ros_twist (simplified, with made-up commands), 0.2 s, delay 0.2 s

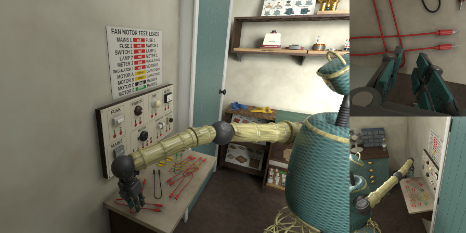R 888 241 831, -10 -25 -96, -93 38 0, 27. Base. Camera 617 921 1500, 15 -93 -34, -99 -17 2

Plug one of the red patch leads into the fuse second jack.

twist: {linear: {x: -0.002, y: -0.020, z: -0.057}, angular: {x: 0.00, y: 0.00, z: -0.08}}
gripper: {position: 0.014}
cmd_vel: {linear: {x: 0.000, y: 0.000}, angular: {z: 0.00}}
